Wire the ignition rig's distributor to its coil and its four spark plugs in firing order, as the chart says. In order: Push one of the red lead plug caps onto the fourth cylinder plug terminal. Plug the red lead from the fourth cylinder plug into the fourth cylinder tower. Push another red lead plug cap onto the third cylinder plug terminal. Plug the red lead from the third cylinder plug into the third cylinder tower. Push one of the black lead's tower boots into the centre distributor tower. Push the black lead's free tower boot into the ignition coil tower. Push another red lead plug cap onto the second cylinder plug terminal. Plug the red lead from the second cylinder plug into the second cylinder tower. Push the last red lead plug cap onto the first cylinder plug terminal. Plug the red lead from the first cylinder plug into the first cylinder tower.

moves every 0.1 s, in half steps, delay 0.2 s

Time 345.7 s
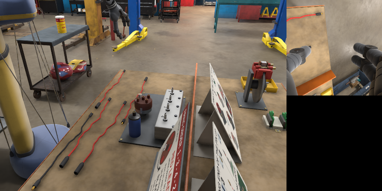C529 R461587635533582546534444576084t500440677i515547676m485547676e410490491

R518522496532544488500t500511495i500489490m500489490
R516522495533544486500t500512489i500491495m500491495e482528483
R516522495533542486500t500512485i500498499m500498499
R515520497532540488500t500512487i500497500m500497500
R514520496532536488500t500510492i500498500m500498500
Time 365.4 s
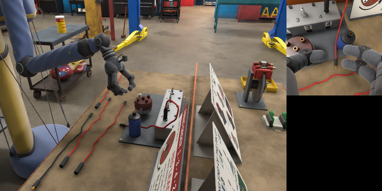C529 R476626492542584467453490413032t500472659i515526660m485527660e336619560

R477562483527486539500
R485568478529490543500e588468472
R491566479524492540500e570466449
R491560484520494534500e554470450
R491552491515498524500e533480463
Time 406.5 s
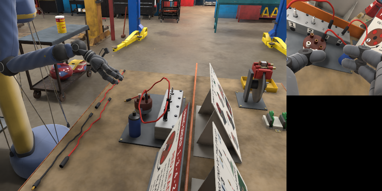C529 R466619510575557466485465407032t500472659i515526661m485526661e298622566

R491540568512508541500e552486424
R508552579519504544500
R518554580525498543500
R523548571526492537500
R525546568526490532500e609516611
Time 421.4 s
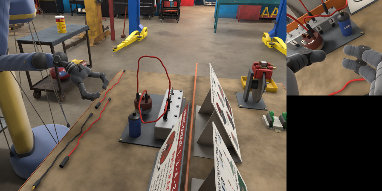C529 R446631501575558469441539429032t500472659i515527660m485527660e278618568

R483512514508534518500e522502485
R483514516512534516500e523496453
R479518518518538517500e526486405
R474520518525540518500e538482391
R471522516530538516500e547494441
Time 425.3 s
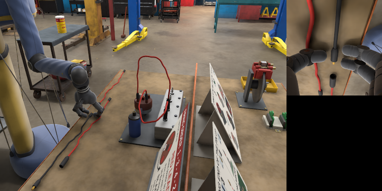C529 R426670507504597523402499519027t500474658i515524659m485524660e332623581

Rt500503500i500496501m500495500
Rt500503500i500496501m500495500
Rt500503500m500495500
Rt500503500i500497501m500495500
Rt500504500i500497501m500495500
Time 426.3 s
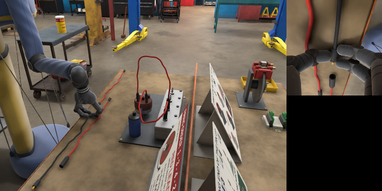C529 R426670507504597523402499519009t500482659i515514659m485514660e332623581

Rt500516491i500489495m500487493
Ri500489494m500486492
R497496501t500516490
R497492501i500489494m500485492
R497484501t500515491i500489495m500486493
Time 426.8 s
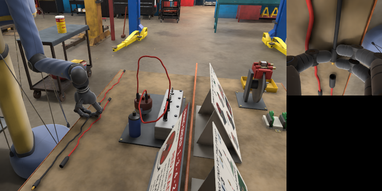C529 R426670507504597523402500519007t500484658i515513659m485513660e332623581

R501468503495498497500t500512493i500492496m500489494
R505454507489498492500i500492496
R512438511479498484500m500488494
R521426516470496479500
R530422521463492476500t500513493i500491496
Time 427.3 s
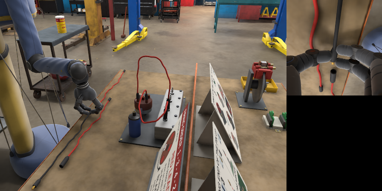C529 R427662508508598517402505518007t500484659i515513659m485513660e327624582

R538424523458488473500t500515491i500490495m500486493
R548436528456482472500t500516490i500489494m500485492
R558446531458476473500t500517489i500488493m500484491
R565458535460472474500
R570466535460468474500
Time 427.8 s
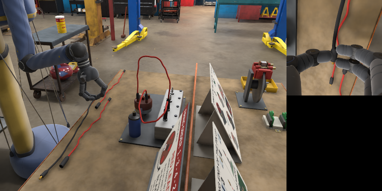C529 R439643514531594484405531500006t500484659i515513660m485513661e312625583

R571468536460468476500e475500516
R575468538459470478500e473498479
R576468536459476480500e497498471
R575468538459482483500e521498473
R570472538461492488500e545500488
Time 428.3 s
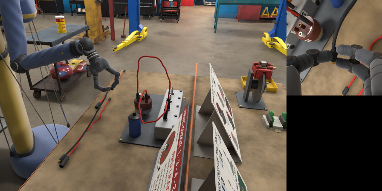C529 R459634523556575464418542460006t500484659i515513660m485514661e305624577

R562474533464502492500t500516490i500489494m500485492e572504532
R559476534466508495500t500514492i500490495m500486493e585504545
R557478533464516499500t500515491i500489494m500485492e602498550
R559478529462524502500t500517489i500487493m500483491e622492564
R556480523460532506500e635482570
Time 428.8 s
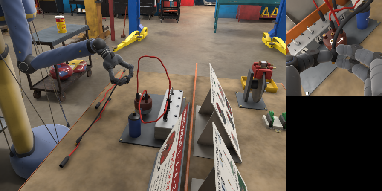C529 R478627531562554443422531446006t500485659i515513660m485514661e324624583

R547486509460538510500e641474567
R537494486461538513500i500487492e632468567
R527504458466536513500e616464571
R520512442474530511500e595464565
R514520437482522508500e575468551
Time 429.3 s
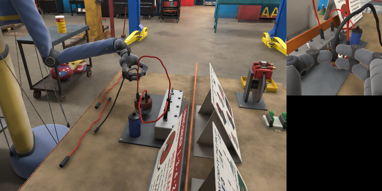C529 R491624531536531412407508464006t500485659i515513660m485513661e356618601

R510522439490512506500e552474535
R507522449e532482524
R505518466e518490512
R502512479e511496501
R501506489t500516490i500488493m500484491
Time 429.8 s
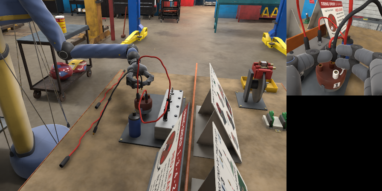C529 R495629515522522405403499478006t500485659i515513660m485513662e368612610

Rt500513492i500491495m500487493
hold
hold
hold
hold
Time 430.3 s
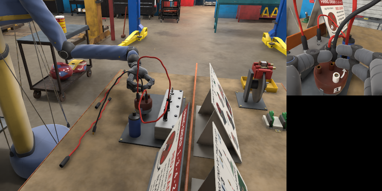C529 R495631513522522405403500477006t500484659i515513660m485513662e368612610

hold
R498498499
R501500498
R504502497498500499500
R502504496
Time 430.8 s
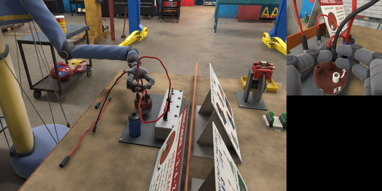C529 R495631513522522405403500477006t500484659i515513660m485513662e369612610

R500506496
R498504495
R499504493
R499504493
R498504495
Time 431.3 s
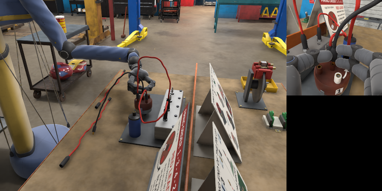C529 R496634511522521405403500477006t500484659i515513660m485513662e369612609

R498502499
R496504503m500486493
R496504503t500515491i500489494m500485492
R497496501t500517490i500488493m500483491
R498498499t500518488i500487492m500483490
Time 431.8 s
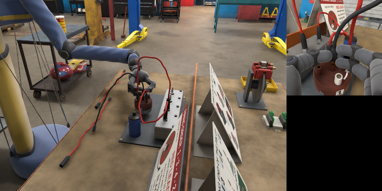C529 R497635511522521405403500477006t500484659i515513660m485513662e370612608

hold
hold
hold
hold
hold
R496498498
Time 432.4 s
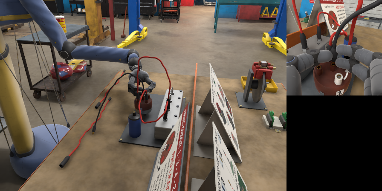C529 R497635510522521405403500477006t500485659i515513660m485514662e370612608

R496494498
R496490498
R497488501t500516490i500488493
Rt500513492i500491495m500486493
R495496504
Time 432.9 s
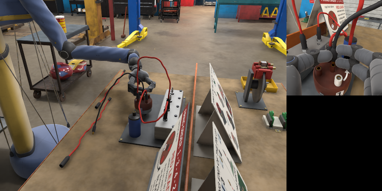C529 R497634510522521405403500477006t500485659i515513660m485514662e370612608

hold
R497502501m500486492
R497506501
R497508501
R497508501t500514491i500490494
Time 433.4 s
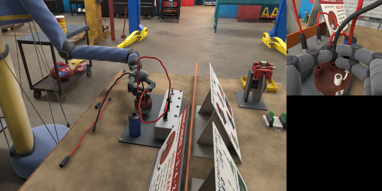C529 R497635510522521405403500477006t500485660i515513660m485513662e370612608

Rt500515490i500489493m500484491
R497508501t500517489i500487493m500483490
Rt500518488i500487492m500482489
R497498501
Ri500487493
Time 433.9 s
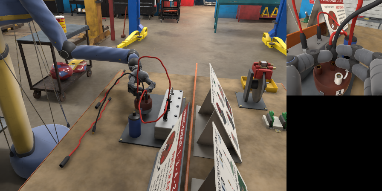C529 R497635511522521405403500477005t500485659i515512660m485513662e370612608

hold
hold
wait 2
R497496501
R496492500
R496488500t500516489i500488493m500483490
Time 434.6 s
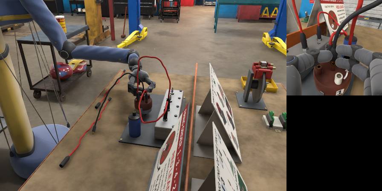C529 R497635511522521405403500477006t500485659i515513660m485514662e370612609

R497488501t500513492i500491495m500486492
R498492504502500501500
R495496504
R496500503
R497504501
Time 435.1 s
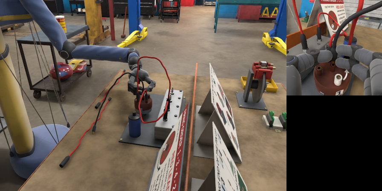C529 R497634511522522405403499477006t500485660i515513660m485514662e370612609

R497506501
R497506501
R497506501t500514491m500485491
Rt500515490i500489494m500484490
Rt500517489i500488493m500483489
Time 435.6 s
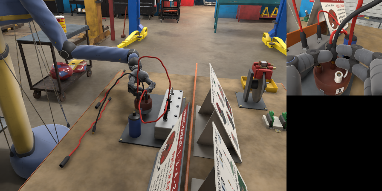C529 R497636511522522405403499477006t500485660i515513660m485514662e370612609

Rt500518488i500487493m500482489
hold
R496502498
R496506498
R496510498
R496514498
R496516498
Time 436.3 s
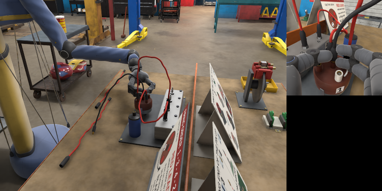C529 R497637511522522405403500477006t500485660i515513661m485514662e370612609

R496520498
R496516498
R496514500502500501500
hold
hold
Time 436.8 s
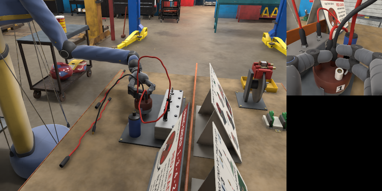C529 R497638511522522405403500477006t500485660i515513661m485514662e370611609

R496506500t500510494i500492496m500490495
R496498500t500501500i500499500m500499500
R496494500t500499500i500501500m500501500
R496492500t500497500i500503500m500503500
R497490501t500496500i500504500m500505500
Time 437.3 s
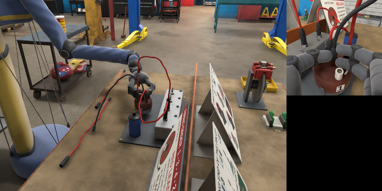C529 R497638511522523405403500477006t500484660i515513661m485513662e370612610

R497486501t500493500i500507500m500508500
R497486501t500491499i500510499m500510498
R497490501t500493499m500507498
R497492501
Rt500499500i500502500
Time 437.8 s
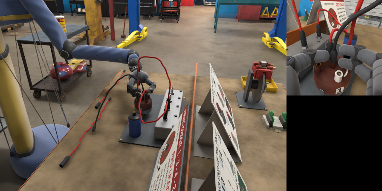C529 R497636511522523405403500477024t500476659i515522660m485523661e370612610

hold
hold
R495494509
R493490517
R490486531
R487482541t500499500i500502500m500502500
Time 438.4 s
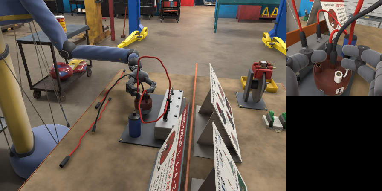C529 R496635512522523405403500477029t500473659i515525660m485525660e369612611

R485480549500494500500e478506515
R484476551499488502500e459516510
R483472548500476504500e432526500
R483468545500466504500e404534485
R478466541499456506500e384538463
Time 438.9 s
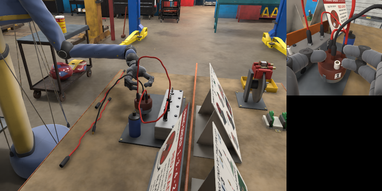C529 R493631524528523407404498470031t500473659i515527660m485527660e358616615

R478468536499450506500e374538448
R473474522498450508500e372530443
R464482508497450510500e369522423
R458490493497452510500e371514394
R452496479497456510500e373506373
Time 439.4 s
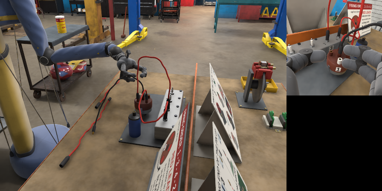C529 R488624533562527426425492434032t500473659i515527660m485527660e324624602

R450498471497458510500
R447500467496458512500
R444500465497458514500
R440500463498458517500
R436500459499458520500e403432321
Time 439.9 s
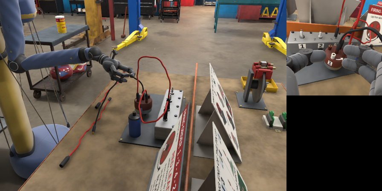C529 R476624528582534454457482411032t500473659i515527660m485527660e293621568

R437502452497460523500e421418312
R443504445497462526500
R450504437499464531500
R459506428500466534500
R467506418502468535500e530382326
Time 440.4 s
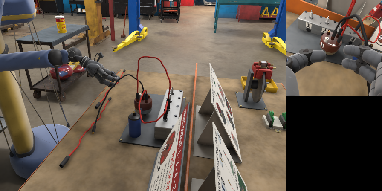C529 R460626517584551482495474403032t500473659i515527660m485527660e274601523

R470508411502470538500e551376334
R472508408502470539500e565376353
R473508402502468539500e577376369
R472508396501464541500
R470510395499462540500
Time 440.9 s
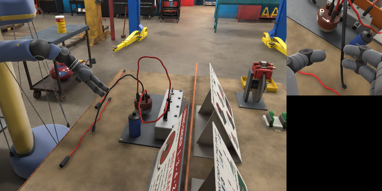C529 R450630494566575504530478407032t500473659i515527660m485527660e284570485

R471510398498460538500
R475518421496458532500
R480526448494456528500
R485540481493458526500
R491550509493462521500
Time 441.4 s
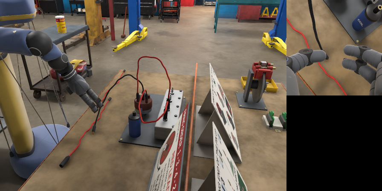C529 R441637469534592521567491427032t500473659i515527660m485527660e306544465

R496554520494472515500
R498548517494484511500
R497536510497492505500
R497524505499496502500e524500502
R496510503
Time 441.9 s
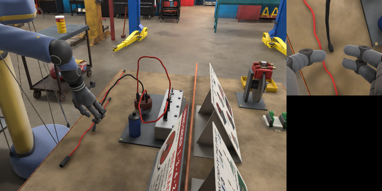C529 R439651471514596523585500448032t500473659i515527660m485527660e322539463

R497502501
hold
hold
hold
hold
hold
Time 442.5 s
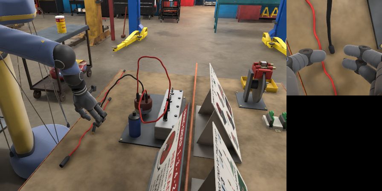C529 R438654471514596523586500449032t500473659i515527660m485527660e323539463

R498498504
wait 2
R499496502
hold
Rt500501500
R497502501506494497500t500503499i500498500m500498500
R497510501514488494500t500501500
R495522502524480490500t500502499m500498499
R495528502530472487500t500504499i500498499m500497499
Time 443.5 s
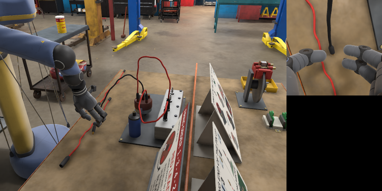C529 R438655471514595526587500451029t500474659i515526660m485526660e323540463

R494530503529474488500t500499500i500499500m500499500
R497530505524478490500t500499500
R498528508513488493500t500498501
R500524509505496496500
R498518508
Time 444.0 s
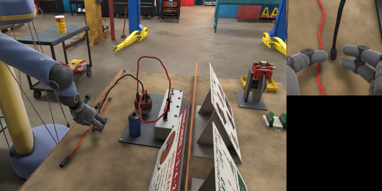C529 R438663472515585551596501472027t500475658i515524660m485524660e332543466

R499510506500500500500
hold
hold
hold
R501498503
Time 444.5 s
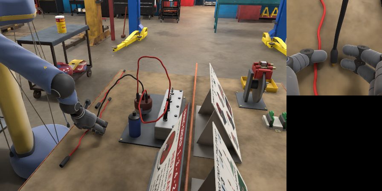C529 R438667474515584552596500472027t500474659i515524660m485524660e334545467

Rt500505500i500496500m500496500
Ri500495500m500495500
Rt500505500m500495500
Rt500503500i500495500m500495500
Rt500503500i500495500m500495500
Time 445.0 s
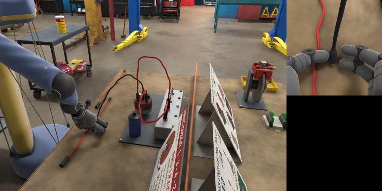C529 R438668474515584552596500472019t500479659i515520660m485520660e334545467

R498496504t500503500i500495500m500495500
Rt500503500i500495500m500495500
Rt500500499i500495500m500495500
Rt500502498i500498499m500498499
Rt500508494i500495496m500494496
